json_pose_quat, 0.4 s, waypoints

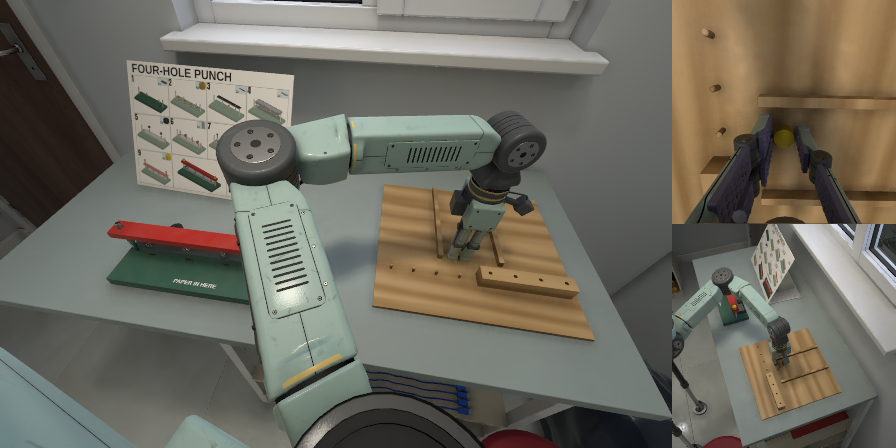R 687 -31 28, 0 0 -100, 96 29 0, 25. Base. Camera 228 35 505, 62 30 -73, 43 -90 0
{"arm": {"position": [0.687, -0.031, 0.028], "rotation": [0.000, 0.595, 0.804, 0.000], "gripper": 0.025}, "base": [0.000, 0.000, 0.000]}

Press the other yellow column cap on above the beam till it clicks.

{"arm": {"position": [0.687, -0.031, 0.029], "gripper": 0.010}}
